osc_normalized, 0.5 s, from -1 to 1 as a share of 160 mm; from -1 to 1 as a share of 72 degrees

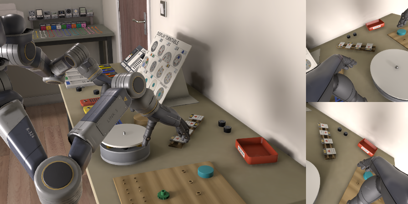R 524 -123 108, -3 18 -98, 98 21 1, 96, tips 15 -12 123, 21 106 124, 4 107 126, -12 107 122, -27 103 103. L 403 129 107, 4 -34 -94, -99 -10 0, 96, tips 15 12 123, 21 -106 124, 4 -106 125, -13 -107 122, -28 -104 102. Base. Camera 344 -1062 596, 15 92 -36, 99 -17 -2

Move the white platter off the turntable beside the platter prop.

[-0.545, 0.259, -0.034, 0.114, 0.028, -0.080, -1.00, 0.000, 0.000, 0.000, 0.000, 0.000, 0.000, 0.000, 0.000, 0.000, 0.000, 0.000, 0.000, 0.000, 0.000, 0.000, 0.000, 0.000, 0.000, 0.000, 0.000, 0.000, -1.00, 0.000, 0.000, 0.000, 0.000, 0.000, 0.000, 0.000, 0.000, 0.000, 0.000, 0.000, 0.000, 0.000, 0.000, 0.000, 0.000, 0.000, 0.000]
